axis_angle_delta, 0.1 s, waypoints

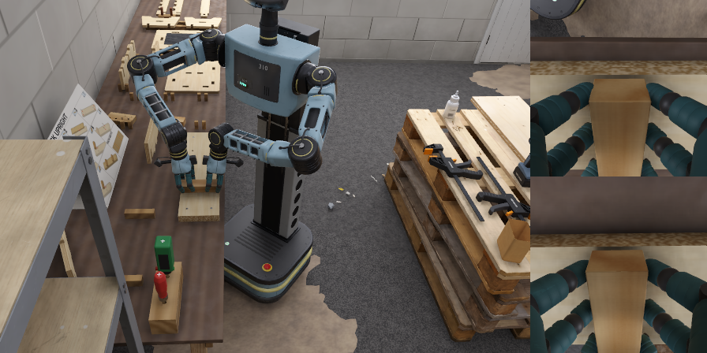R 414 -70 57, -9 12 -99, -78 -63 -1, 33, tips 18 -25 130, 19 24 130, -19 24 130, -19 -25 130. L 357 -1 56, 10 -12 -99, 78 63 0, 33, tips 19 25 130, 19 -24 131, -19 -23 131, -19 26 131. Base. Camera 1244 798 1105, -64 -42 -65, -58 82 5

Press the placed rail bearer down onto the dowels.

right position: -0.2 0.1 -1.5; rotation: -0.70 0.70 -0.15 0.6; gripper: 1.8; thumb: 0.0 2.9 -1.2; index: 0.0 -4.1 -2.3; middle: 0.0 -4.2 -2.4; ring: 0.0 4.2 -2.3
left position: 0.0 -0.1 -1.6; rotation: 0.32 0.94 -0.07 0.5; gripper: 1.9; thumb: 0.0 -3.0 -1.3; index: 0.0 4.1 -2.4; middle: 0.0 4.1 -2.4; ring: 0.0 -4.3 -2.3
base: -0.1 -0.1 0.0
